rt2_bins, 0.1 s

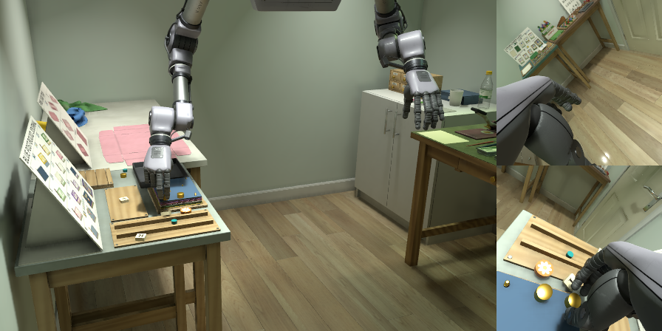R 175 -394 50, 0 0 -100, 100 -3 0, 24, tips 14 27 125, 22 66 125, 5 66 125, -11 40 66, -27 37 59. L 217 314 266, 0 0 -100, -100 0 0, 96, tips 15 12 123, 26 -105 124, 5 -106 125, -16 -106 122, -40 -102 103. Base. Camera 1489 -252 595, -94 7 -33, 8 100 0

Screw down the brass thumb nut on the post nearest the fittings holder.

0 128 128 128 127 128 149 191 128 128 128 128 128 128 128 128 128 128 128 128 128 128 128 128 128 128 128 128 128 0 128 128 128 128 128 128 128 128 128 128 128 128 128 128 128 128 128 128
